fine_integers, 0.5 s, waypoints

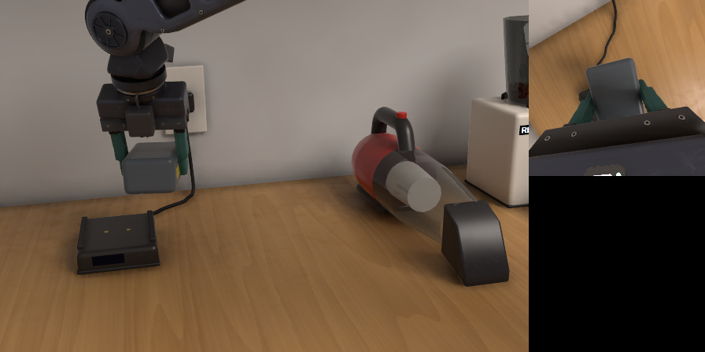R 798 622 108, 33 -8 -94, -21 -98 0, 70. Camera -105 642 366, 94 -18 -30, -20 -98 -3
79833,62189,10779,30355,-3258,5352,6990

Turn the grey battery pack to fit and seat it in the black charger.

76335,68116,7735,30905,-30,5470,6002
